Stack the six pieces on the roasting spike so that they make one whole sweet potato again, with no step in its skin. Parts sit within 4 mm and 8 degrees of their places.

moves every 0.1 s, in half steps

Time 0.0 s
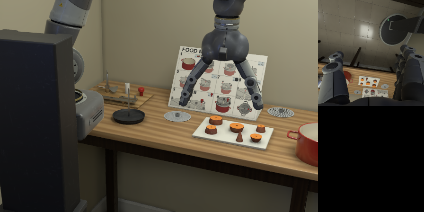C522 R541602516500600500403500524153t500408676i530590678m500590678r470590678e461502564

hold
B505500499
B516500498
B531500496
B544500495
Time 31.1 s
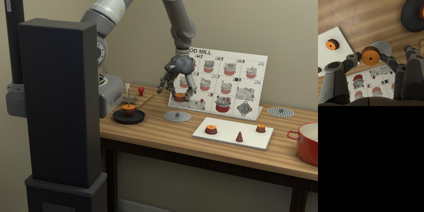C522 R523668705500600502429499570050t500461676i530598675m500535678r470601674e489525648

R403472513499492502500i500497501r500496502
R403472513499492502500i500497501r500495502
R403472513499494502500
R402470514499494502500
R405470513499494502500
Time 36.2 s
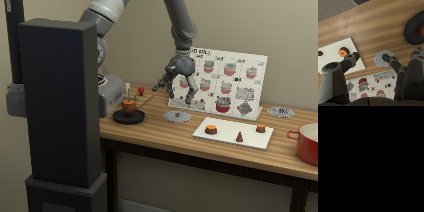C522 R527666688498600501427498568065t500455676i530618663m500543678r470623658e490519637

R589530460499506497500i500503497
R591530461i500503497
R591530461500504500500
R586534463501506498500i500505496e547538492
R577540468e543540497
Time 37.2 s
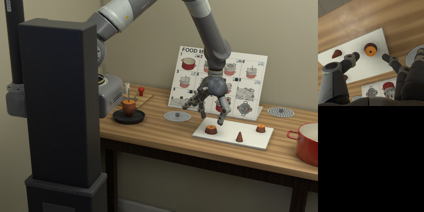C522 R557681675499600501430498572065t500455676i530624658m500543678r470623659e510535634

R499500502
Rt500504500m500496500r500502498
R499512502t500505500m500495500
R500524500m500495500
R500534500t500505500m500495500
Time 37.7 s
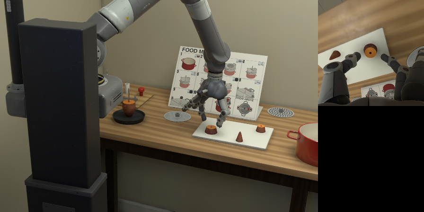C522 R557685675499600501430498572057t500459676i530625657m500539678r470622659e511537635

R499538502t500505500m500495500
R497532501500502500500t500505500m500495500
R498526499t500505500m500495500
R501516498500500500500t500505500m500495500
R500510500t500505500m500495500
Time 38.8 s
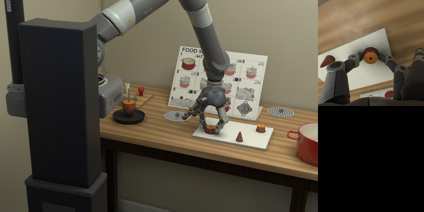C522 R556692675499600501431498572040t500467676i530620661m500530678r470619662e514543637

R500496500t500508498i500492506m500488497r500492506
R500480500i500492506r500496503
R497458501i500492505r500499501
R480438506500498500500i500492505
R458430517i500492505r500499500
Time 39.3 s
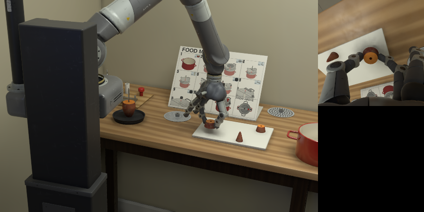C522 R555684676499600501430498572039t500467676i530608670m500529678r470609670e510536636

R437436529500496500500i500492505
R421448536499494502500i500492504r500499501
R415456535499494502500i500495502r500495503
R415460535500494500500i500497501
R412462536500494500500i500496502r500498501
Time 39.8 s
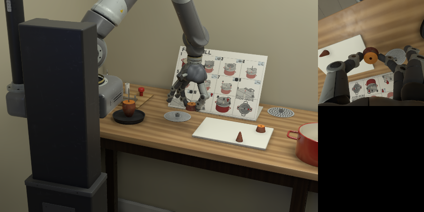C522 R534670685499600502427498568039t500467676i530598675m500529678r470604673e495523637

R412462538499492502500r500498501
R412460538499492502500
R414460537499494502500
R414462537499494502500r500498501
R412466538499494502500
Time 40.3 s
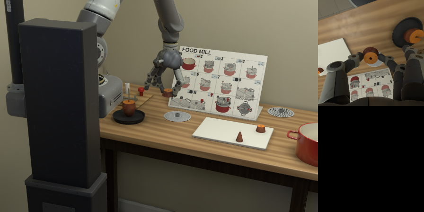C522 R509659695499600501423498563039t500467676i530595677m500529678r470602673e480514638

R411470540500494500500
R409474539500494500500r500498501
R409480539500494500500
R408488541499494502500
R409498539499492502500
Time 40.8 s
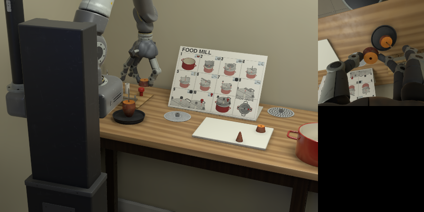C522 R487653705499600501419499559039t500467676i530595677m500529678r470600674e468511640

R417504536500492500500
R439512526
R461518516
R483512508
R497502503
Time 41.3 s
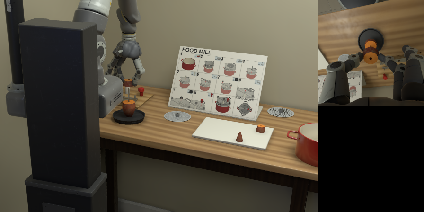C522 R469655712499600501417499556039t500467676i530595677m500529678r470600674e463513646

hold
hold
R500510500
R500522500
R500528500
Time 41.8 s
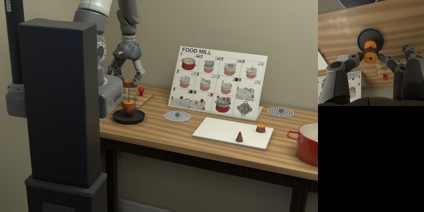C522 R469657712499600501417499556039t500467676i530595677m500529678r470600674e464514647

R500528500
R500536500
R501546498
R500552500
R500550500
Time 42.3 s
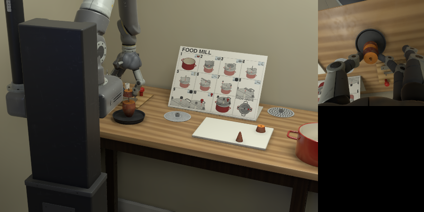C522 R469667712499600501417499556039t500467676i530595677m500529678r470600674e466519655

R500538500
R500524500
R501512498
hold
hold
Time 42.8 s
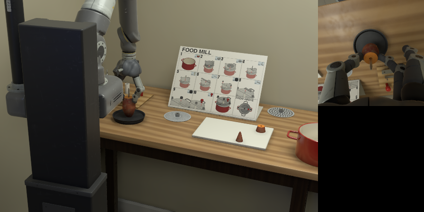C522 R469675712499600501417499556039t500467676i530595677m500529678r470600675e467523658

hold
Rt500506499m500491498r500499500
R500502500t500502500m500497500
Rt500499500m500501500r500501500
R500498500t500498500m500502500r500501500
R500480500t500496500m500503500
R502456501t500495500m500504500
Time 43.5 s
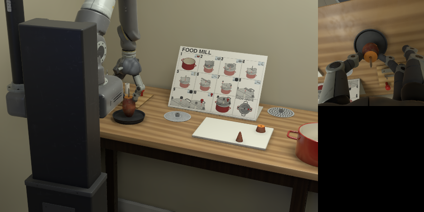C522 R469672712499600501417499556045t500464676i530595677m500532678r470600675e467522657

R507432499t500495500i500515492m500506500r500512493
R515420496i500520488r500514491
R544434489500502500500i500521487r500513492
R575458482500506500500i500515489m500502500r500509493
R596480479502508501500i500511491r500510492
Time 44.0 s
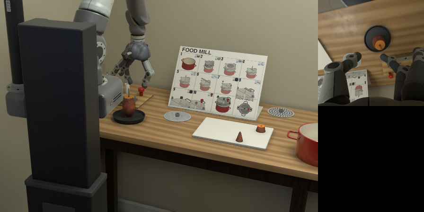C522 R482656710499600502419498558054t500460676i530618662m500538678r470615665e468513645

R604494477503508499500i500508494r500509492
R604502475501508498500i500505496r500508493e533506488
R604504475501508498500e534508491
R604506475503508499500
R607508474503508497500
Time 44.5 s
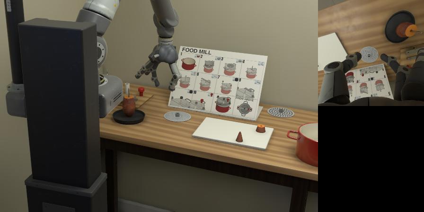C522 R511657703500600504423497564055t500460676i530624657m500538678r470624657e479515640

R605512474502508496500
R604516477502506496500
R602520476501506498500
R604520475503508497500
R604520475503508497500
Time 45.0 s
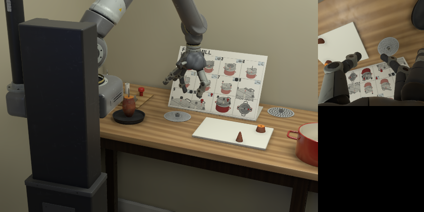C522 R537661697502600506427497569055t500460676i530624657m500538678r470624657e492522638

R603520475502508496500
R602520476502508496500
R602520476503508497500
R603520475503508497500
R603522475502506496500
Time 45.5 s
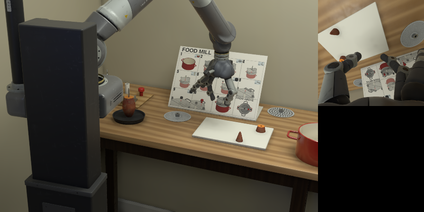C522 R569667690504600507433497574055t500460676i530624657m500538678r470624657e507533636

R602522476502506496500
R602520476503508497500
R604520475503508497500
R603522475502508496500
R597526477502508496500
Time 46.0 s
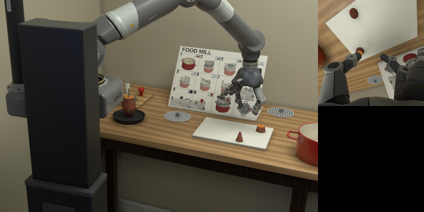C522 R597673683506599508439497579055t500460676i530624657m500538678r470624657e521550633

R589532480502508496500
R563536486502504496500
R532534492
R511520500
hold
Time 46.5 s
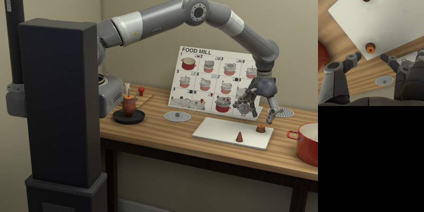C522 R609681680508599509441497580055t500460676i530624657m500538678r470624657e528565633

hold
hold
R498512499t500504500m500495500
R496526498501502498500t500505500
R498536499m500495500
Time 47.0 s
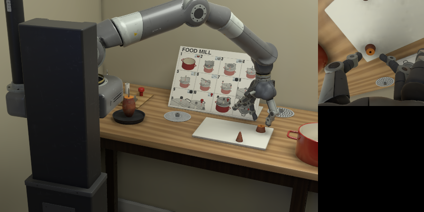C522 R609685680509599509441498581048t500463676i530624657m500534678r470624657e528566633

R498536499t500505500m500495500
R498532499t500505500m500495500
R500526500t500505500m500495500
R500518500t500505500m500495500
R500510500t500505500m500495500
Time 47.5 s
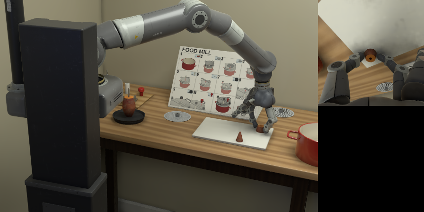C522 R609692680509599509441498581035t500470676i530624657m500527678r470624657e529571633

Rt500505500m500495500
Rt500505500m500495500
Rt500501500m500498500
Rt500503499i500498502m500494498r500498502
Rt500505498i500493506m500489496r500493506
Rt500507497m500488495
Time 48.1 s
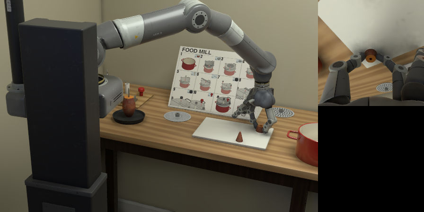C522 R609692680509599509441498581029t500472676i530621661m500524678r470621660e529571633

R500496500i500492506m500489496r500492506
R500478500t500508498i500492506m500488497r500492506
R496458500i500492506r500492506
R478444506i500492505r500492505
R456440511i500492505r500492505
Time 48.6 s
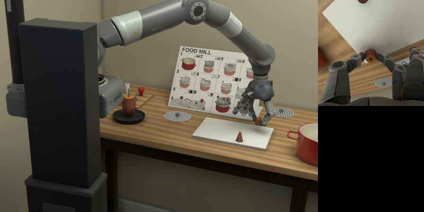C522 R607685680509599509441498581028t500473676i530610668m500524678r470611668e527564633

R431450518500498500500i500492505m500488496r500492505
R411464520499496502500i500492505r500492505
R402474521i500493504r500492505
R403478523499498502500
R403482523499496502500
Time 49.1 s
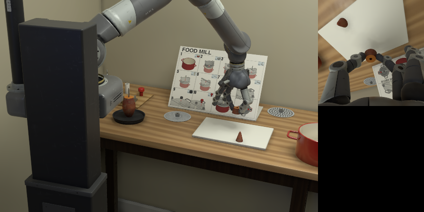C522 R581674687509599510439498579028t500473676i530599675m500524678r470599675e516543634

R401482523
R402480521499498502500
R401480523
R403480523500496500500
R403480523
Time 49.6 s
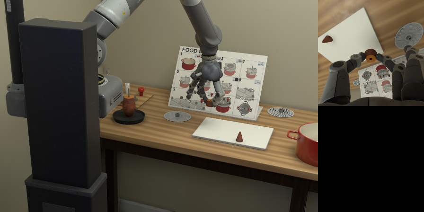C522 R553669693509599510437498578028t500473676i530599675m500524678r470598675e502529638

R403480523499496502500
R403480523
R403480523499498502500e440468518
R401480523497496501500e438470517
R401480523
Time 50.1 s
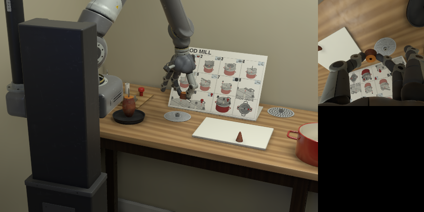C522 R526663699508599509435498576028t500473676i530599675m500524678r470598675e485519641

R403480523500498500500
R403482523499496502500
R401482523499496502500
R403480523
R403480523500498500500
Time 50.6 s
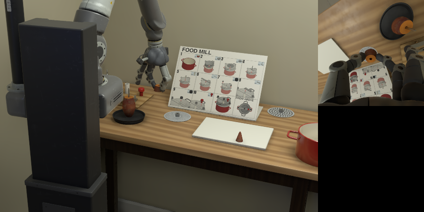C522 R501658705508599510433498574028t500473676i530599675m500524678r470598675e469512642

R403480523499496502500
R403482523499496502500
R405484522
R411488520500496500500
R433498514
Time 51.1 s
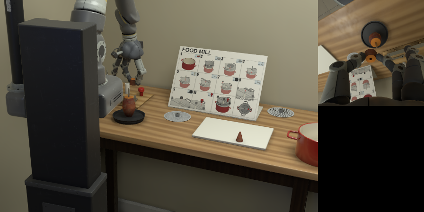C522 R473654711508599510430499572028t500473676i530599675m500524678r470598675e456509642

R458508510
R481508505
hold
R501500498501500503500
hold
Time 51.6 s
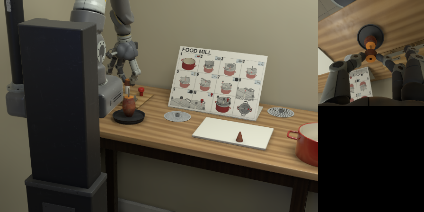C522 R469655712507599510431498572028t500473676i530599675m500524678r470598675e454509644

hold
R499512502
R499522502
R501528503
R502532501
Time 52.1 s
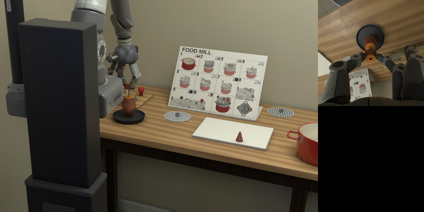C522 R469660712507599510430498572028t500473676i530599675m500524678r470598675e455511647

R500538500
R500542500
R500536500
R500526500
R501512498
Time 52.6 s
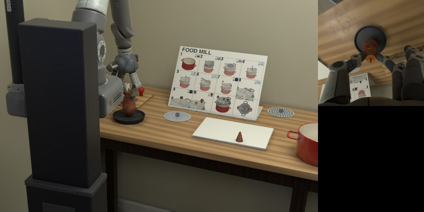C522 R469669712507599510430498572028t500473676i530599675m500524678r470598675e456516654

hold
hold
R500500500
Rt500506498i500499500m500491497
R500502500t500502499m500497499
Rt500499500i500501500m500501500
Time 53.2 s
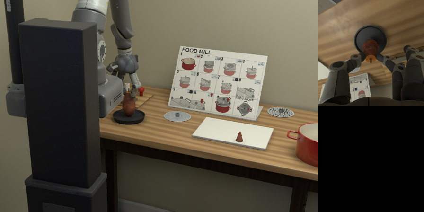C522 R469669712507599510430498572028t500473676i530598675m500524678r470598675e456517654

Rt500498500i500501500m500502500
R500498500t500496500m500503500
R500482500t500495500m500504500
R501460498t500493500i500512493m500507500r500513492
R515446491t500496500i500519488r500519487
R534444482i500518488r500520487
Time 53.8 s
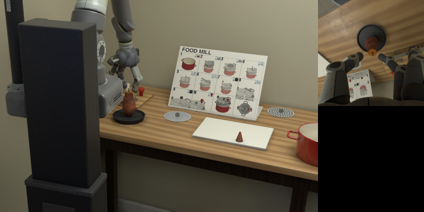C522 R471660711507599510430498572044t500465676i530612667m500532678r470611667e456513648

R560458472497502501500i500514489m500501500r500515489
R579478462497504503500i500507494r500509493
R591492456497504503500i500506494r500504496
R592500455497504501500r500505496
R592504455497504501500i500503497
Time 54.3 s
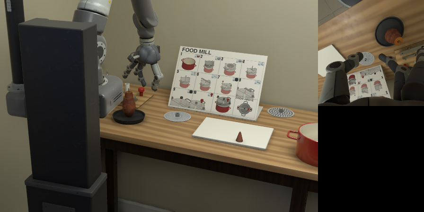C522 R494656700506600508433498574044t500465676i530623658m500533678r470621661e466509639

R590506454r500503497
R591510456497502501500r500504496
R591514456497504501500
R589518456497504501500r500503497
R587520455497504501500
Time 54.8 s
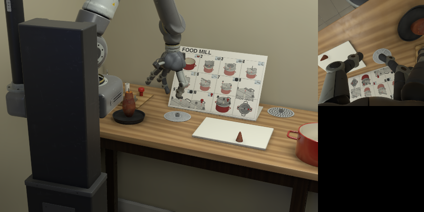C522 R519660688504600506435498576044t500465676i530624657m500533678r470620661e479512635

R589522456499504502500
R589522456499504502500r500503497
R589522456497504501500r500503497
R589522456e546528494
R589522456497502501500r500503497
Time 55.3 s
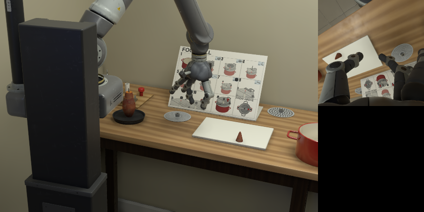C522 R544666675502600504437498578044t500465676i530624657m500533678r470618663e494520632

R587522455497504501500r500503497
R589522456r500503497
R589522456499504502500
R587522455r500505496
R586522457497502501500r500506495
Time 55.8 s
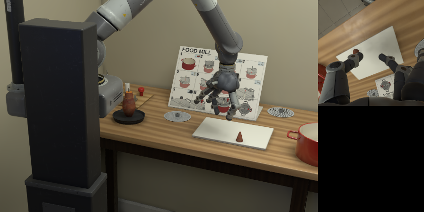C522 R566672664500600502439498580044t500465676i530624657m500533678r470616665e509530627

R583528460497504501500
R574534465r500505496
R551536474r500505496
R526532485r500505496
R509518495r500503497
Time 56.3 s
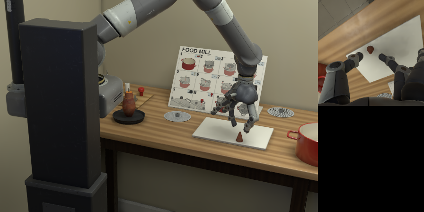C522 R583681656499600501441498581044t500465676i530624657m500533678r470623659e520543624

R502506501
hold
hold
R497510501500502500500t500504500m500495500
R497524501t500505500m500494500
R498534499
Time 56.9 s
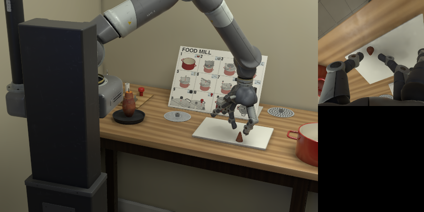C522 R583684656499600501442498581039t500468676i530624657m500529678r470624657e521545625

R500538500t500505500m500494500
R500534500t500505500m500494500
R498526499t500505500m500494500
R500516500t500505500m500494500
R500510500t500505500m500494500
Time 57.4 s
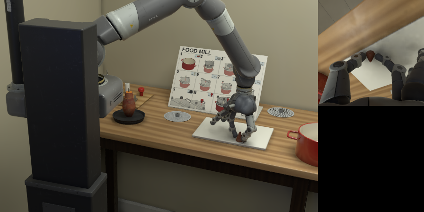C522 R583692656499600501442498581024t500474676i530624657m500521678r470624657e524550626

Rt500505500m500494500
Rt500505500m500494499
Rt500502499i500499501m500495498
Rt500504498i500496504m500491496r500495504
Rt500507497i500493506m500487495r500493506
